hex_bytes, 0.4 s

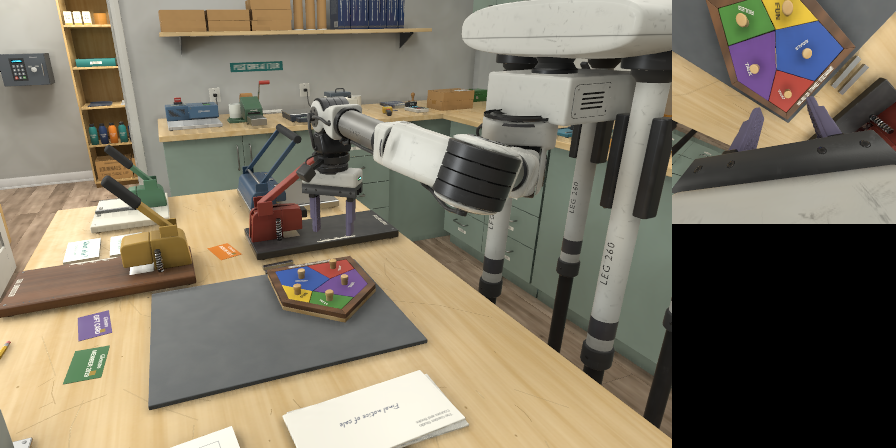R -14 353 889, -1 100 0, -94 0 35, 61. Base. Camera 477, -1 36 93, 100 2 0

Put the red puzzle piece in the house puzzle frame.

93A74653C7EF8047FE000800800800
